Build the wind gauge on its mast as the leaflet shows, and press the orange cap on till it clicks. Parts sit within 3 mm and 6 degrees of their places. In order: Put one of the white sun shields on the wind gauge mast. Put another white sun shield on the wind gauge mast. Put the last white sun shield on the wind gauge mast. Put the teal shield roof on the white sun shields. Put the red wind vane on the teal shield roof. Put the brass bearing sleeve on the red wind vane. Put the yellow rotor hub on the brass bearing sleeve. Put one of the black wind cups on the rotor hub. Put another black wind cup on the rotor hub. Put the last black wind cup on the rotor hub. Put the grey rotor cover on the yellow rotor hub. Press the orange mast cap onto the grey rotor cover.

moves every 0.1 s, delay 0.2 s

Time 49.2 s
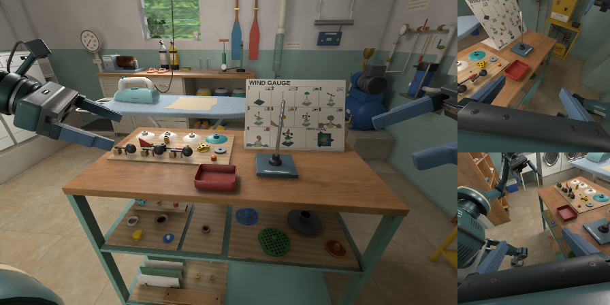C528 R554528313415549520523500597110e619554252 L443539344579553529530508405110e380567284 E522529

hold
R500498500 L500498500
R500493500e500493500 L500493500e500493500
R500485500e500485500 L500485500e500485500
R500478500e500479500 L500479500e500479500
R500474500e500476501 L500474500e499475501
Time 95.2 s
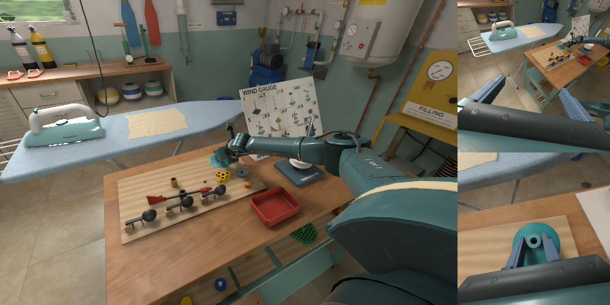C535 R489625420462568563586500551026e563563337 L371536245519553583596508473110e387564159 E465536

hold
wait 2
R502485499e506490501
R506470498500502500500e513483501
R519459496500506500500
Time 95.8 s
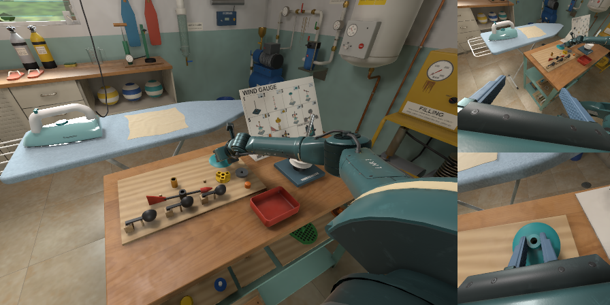C535 R489621419463568563586500551026e563562337 L371536245519553582596508473110e387564159 E465536

R531459492500509500500
R538458491500511500500
R540458490500512501500
R540459489500512501500
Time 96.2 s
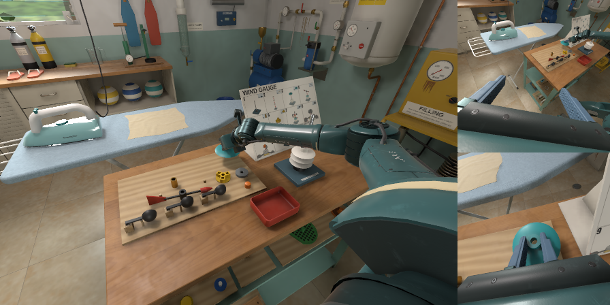C535 R500606417470568567591500541026e575554335 L371536245519553582596508473110e387564159 E465536

R541459489500512500500
R541459489500512500500
R541459490500512500500
R541459490500512500500
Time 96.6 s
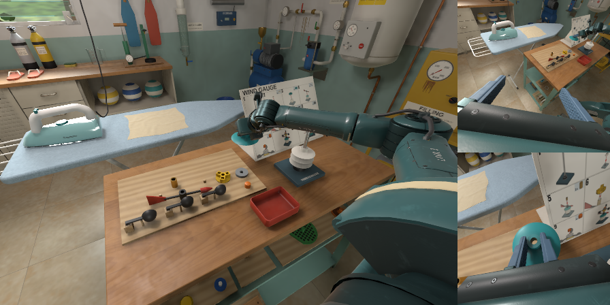C535 R517590412481568571597501525026e588547328 L371536245519553583596508473110e387564159 E465536

R541459489500512500500
R541459488500512501500
R540460489500512501500
R534466491500511500500
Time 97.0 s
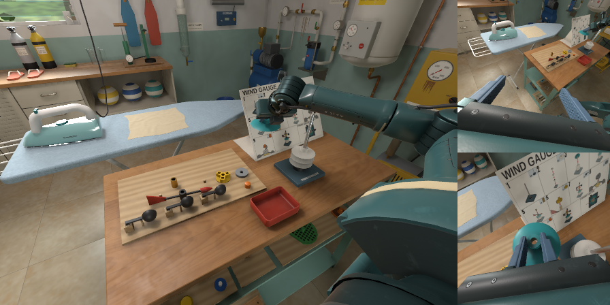C535 R536571407494568573600502506026e597542321 L371536245519553583596508473110e387564159 E465536

R526474493500508500500
R515485496
R506494499500502500500
hold
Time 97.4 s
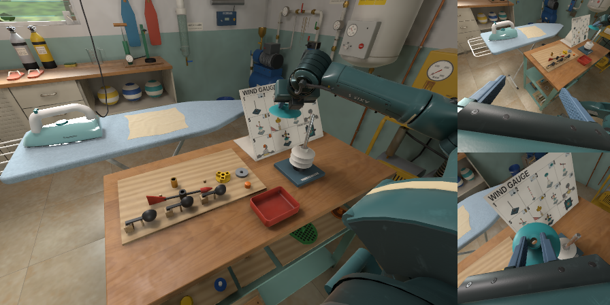C535 R545561404501568574600502497026e601540317 L371536245519553583596508473110e387564160 E465536

hold
R515501500
R531501500
R545501500
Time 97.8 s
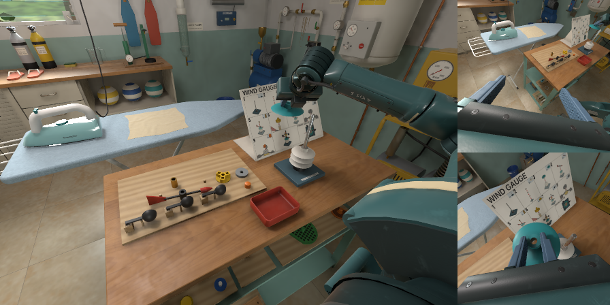C535 R549561405502568574600501496026e602540316 L371536245519553582596508473110e387564159 E465536

R548502501
R538505501
R524508500
R510511500
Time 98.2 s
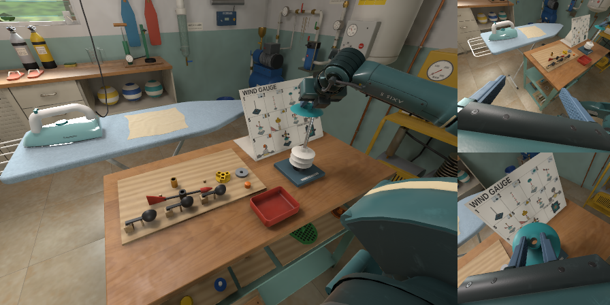C535 R566563405502568574600502496026e609538305 L370536245519553583596508473110e387564160 E465536

R504513500
R500518500
R500524500
R500534500e501503501
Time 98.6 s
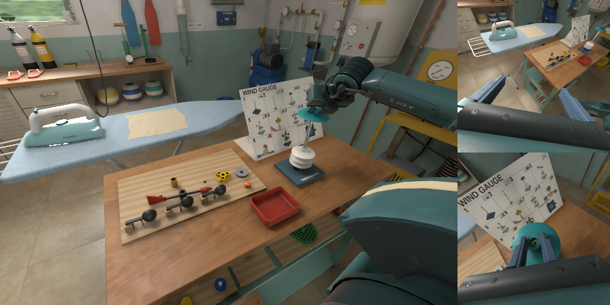C535 R568568405502567574600502496026e611537303 L371536245519553583596508473110e387564159 E465536

R500541500e500504501
R500545501
R500546500
R500538500
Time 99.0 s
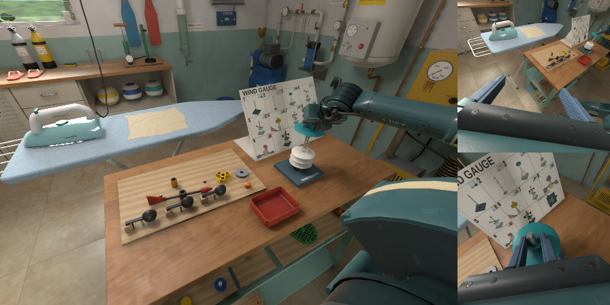C535 R568587405502568574600502496026e611539304 L371536245519553583596508473110e387564160 E465536

R500530500
R500519500
R500512500
R500505500
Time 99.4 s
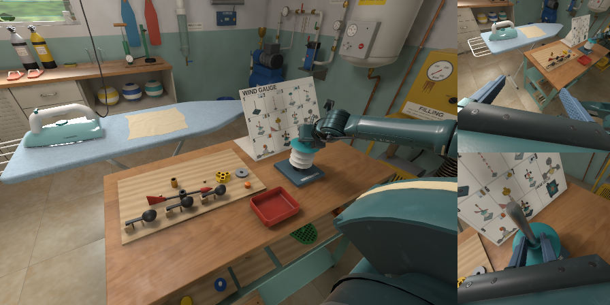C535 R568598405502568574600502496026e609539306 L371536245519553583596508473110e387564159 E465536

R500502500
hold
hold
R500501500499500500521
hold
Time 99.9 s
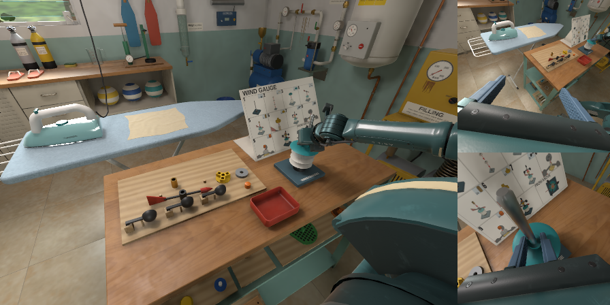C535 R568599405502568574600502496026e609539306 L371536245519553583596508473110e387564160 E465536

R500501501500500500500
hold
R500500500
hold
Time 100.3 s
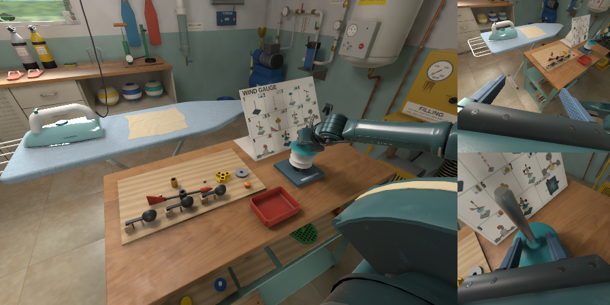C535 R568599405502568573600502496047e609539306 L371536245519553583596508473110e387564159 E465536

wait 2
R499491489
R496484477
R482484470500497500500
R466492471499493500500
R454502477498490499500
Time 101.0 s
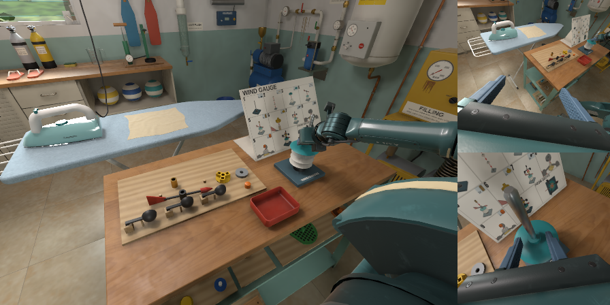C535 R566595399502568573600502496047e612538301 L371536245519553583596508473110e387564160 E465536

R449508483498488499500
R445512485498487500500
R445513485498486500500
R445512485498486500500
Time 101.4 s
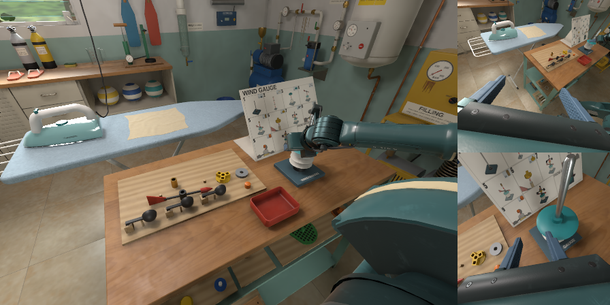C535 R544597389489570571599501514047e609539306 L371536245519553582596508473110e387564159 E465536

R445512485498487499500
R446512484498487499500
R446512484498487499500
R446512484498487500500e474509526
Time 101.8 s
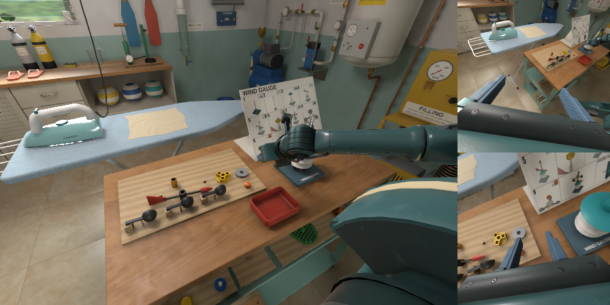C535 R524601383479572566595501530047e601544317 L371536245519553582596508473110e387564159 E465536

R446512485498487500500e472509525
R446511485499487499500e470511524
R446512484499487499497e466513523
R446512484499487499500e463511522
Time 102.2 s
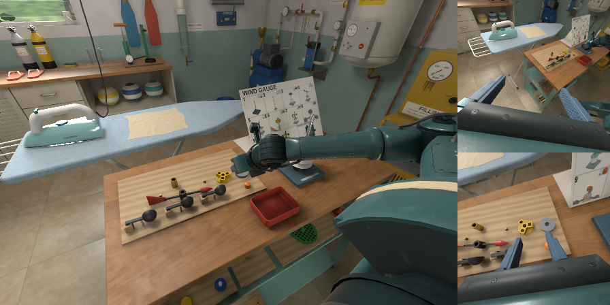C535 R502606376467573559588501548047e589548327 L371536245519553582596508473110e387564159 E465536

R446512484498487499500
R447512483498486499500
R449511484499487499500
R455510486499489499500
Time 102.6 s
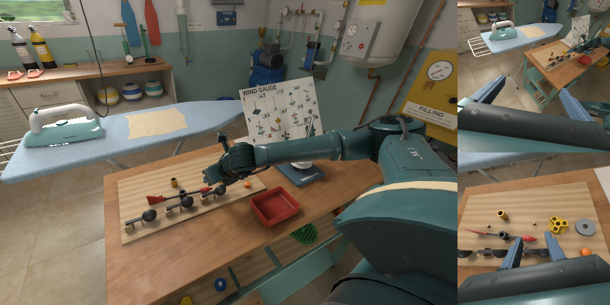C535 R476612368457575550576500565044e574553336 L371536245519553582596508473110e387564159 E465536

R465507489499491499500
R481504494
R494501498
R500500500
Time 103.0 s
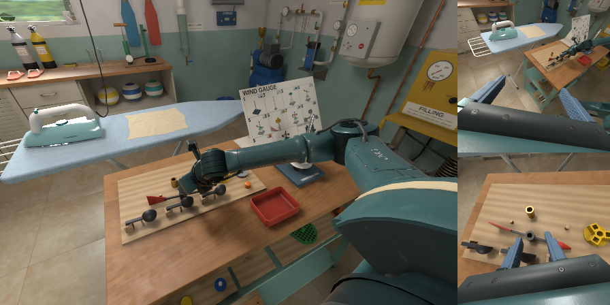C535 R462615364452577543567500574044e562556339 L371536245519553582596508473110e387564159 E465536

hold
hold
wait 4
R496508504
R492515508500499500500
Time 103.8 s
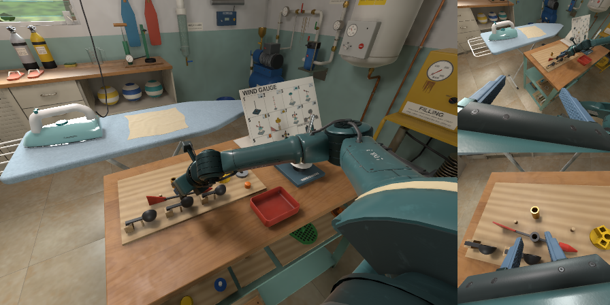C535 R462615364452576543567500574044e562556339 L371536245519553583596508473110e387564159 E465536

R492517507e488503502
R494514504e492503501
R497511502
R499510501
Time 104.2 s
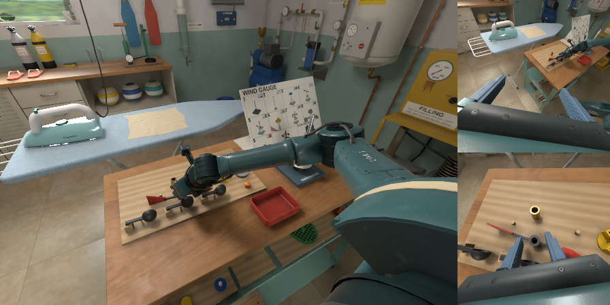C535 R459622366452577543566500575044e558558340 L371536245519553582596508473110e387564160 E465536

R500505501
R500502500
hold
R500500500500500500460
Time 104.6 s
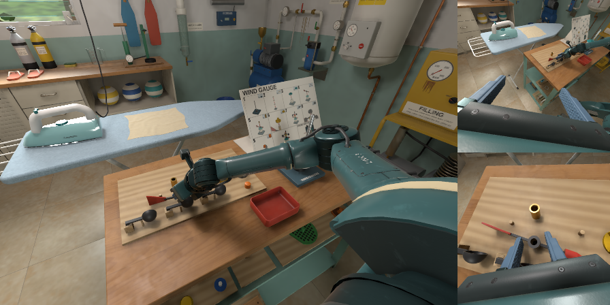C535 R459624367452576543566500575044e557560339 L371536245519553583596508473110e387564159 E465536

R500500500500500500460
R500500500500500500460
hold
hold
hold
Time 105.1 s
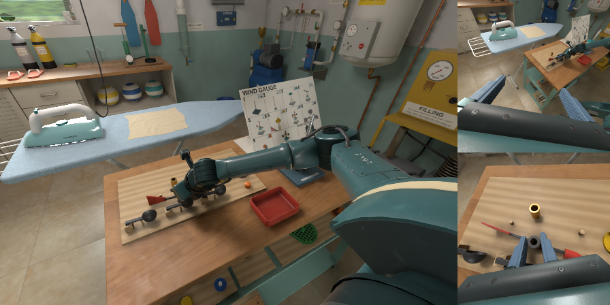C535 R458624367452576543566500575023e557560339 L371536245519553583596508473110e387564159 E465536

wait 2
R503485501
R507469502
R519459505500499500500
R532458507500498500500
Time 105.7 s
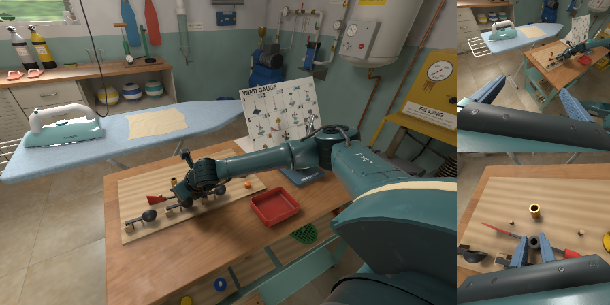C535 R460618367452576543566500575022e560557339 L371536245519553582596508473110e387564159 E465536

R540459509500498500500e541473490
R542460510500498500500
R543462511499497500500
R544464511499497500500
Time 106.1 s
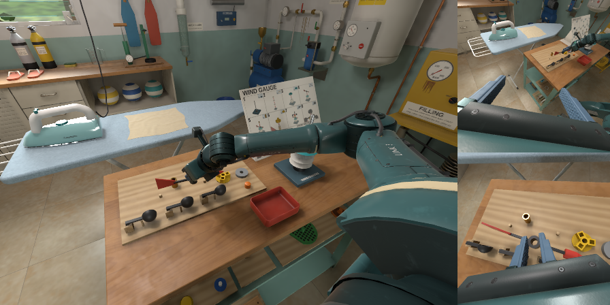C535 R473603370451576542565500576022e576547335 L370536245519553583596508473110e387564159 E465536

R546465511500498500500
R547466511500498500500
R548468511500497500500
R548470512500497500500
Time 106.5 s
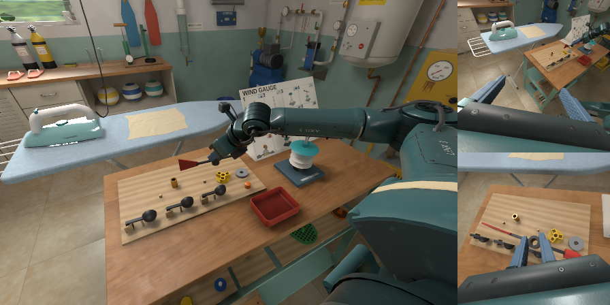C535 R491587375449576540562500578022e592542325 L371536245519553583596508473110e387564159 E465536

R549472512500498500500
R550473512500498500500
R551475512499497500500
R552477513499497500500
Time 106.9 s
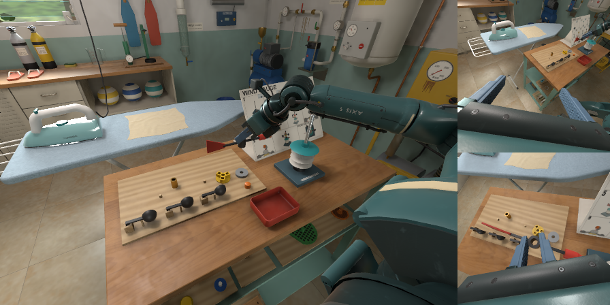C535 R512575380448576539560500580022e604540314 L371536245519553583596508473110e387564159 E465536

R553480513500498500500
R553482513500498500500
R554484513500497500500e508503488
R554487513500497500500e506504492
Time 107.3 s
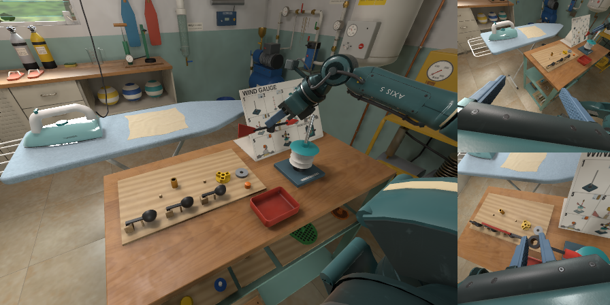C535 R537565386446576536556501583022e609540306 L371536245519553583596508473110e387564160 E465536

R549490512500498500500e504502495
R540493510500499500500e502500498
R523497506e501500500
R509500502e500501500
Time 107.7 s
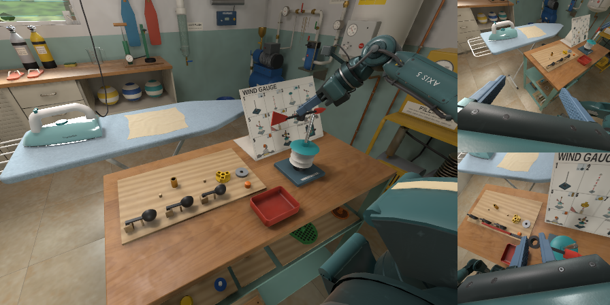C535 R555560391444575535554501584022e611540303 L370536245519553583596508473110e387564159 E465536

hold
hold
hold
hold
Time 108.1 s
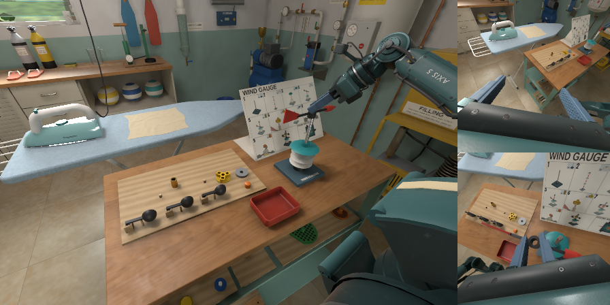C535 R559559392445576535554501584022e611541303 L371536245519553582596508473110e387564159 E465536

R499500500
hold
R499500500
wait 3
R507500513
R514501525
R517503531
